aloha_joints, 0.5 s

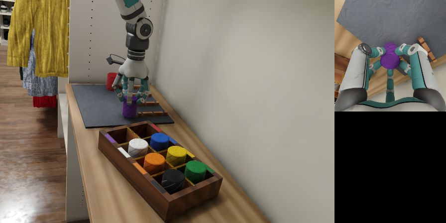R joints -21 47 99 0 34 21, 570 191 85, 0 0 -100, 100 -1 0, 45, tips 0 -31 146, 30 -10 145, 18 24 145, -18 24 145, -28 -9 145. Torso joints 824. Base. Camera 358 -755 503, 32 85 -42, 95 -28 16
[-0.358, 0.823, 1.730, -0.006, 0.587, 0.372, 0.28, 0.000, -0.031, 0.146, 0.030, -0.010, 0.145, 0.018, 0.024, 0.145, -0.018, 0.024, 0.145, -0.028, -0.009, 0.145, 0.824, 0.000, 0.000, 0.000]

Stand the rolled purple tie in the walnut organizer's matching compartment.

[-0.275, 0.654, 1.861, -0.006, 0.627, 0.287, 0.19, 0.000, -0.025, 0.144, 0.021, -0.007, 0.142, 0.012, 0.016, 0.142, -0.012, 0.017, 0.142, -0.020, -0.007, 0.142, 0.824, 0.000, 0.000, 0.000]
